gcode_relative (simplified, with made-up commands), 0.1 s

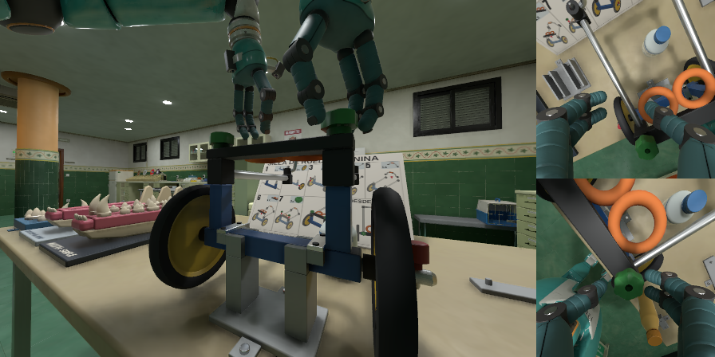R 395 29 1156, -3 -1 -100, 78 -63 -1, 46, tips 0 -32 145, 12 31 147, -12 31 147. L 506 173 1187, 17 -7 -98, -63 -77 -5, 46, tips 0 32 146, 12 -31 147, -12 -31 146. Base. Head 21 -1. Camera 191 31 1087, 94 35 1, 35 -94 0

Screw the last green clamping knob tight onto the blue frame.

T1 G91 G1 X-0.2 Y-0.5 Z0.1 A0.2 B-0.2 C12.7 S46.0
T2 G91 G1 X0.0 Y0.0 Z0.0 A0.0 B0.0 C0.0 S46.7
